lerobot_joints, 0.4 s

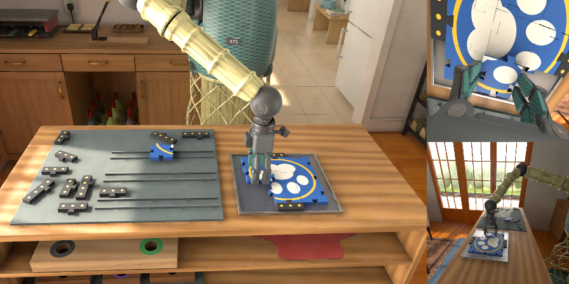R joints 108 11 53 90 -69 -58 153, 759 80 45, 0 0 -100, 100 8 0, 73. Torso joints 683. Base. Camera 1680 -42 725, -85 -2 -53, -3 100 2
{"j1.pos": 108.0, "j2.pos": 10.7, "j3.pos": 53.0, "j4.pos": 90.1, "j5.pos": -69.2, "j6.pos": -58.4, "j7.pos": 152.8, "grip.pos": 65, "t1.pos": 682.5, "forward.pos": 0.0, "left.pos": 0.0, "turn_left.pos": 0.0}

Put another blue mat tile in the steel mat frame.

{"j1.pos": 108.1, "j2.pos": 10.9, "j3.pos": 52.7, "j4.pos": 90.2, "j5.pos": -69.3, "j6.pos": -57.7, "j7.pos": 153.8, "grip.pos": 63, "t1.pos": 682.5, "forward.pos": 0.0, "left.pos": 0.0, "turn_left.pos": 0.0}
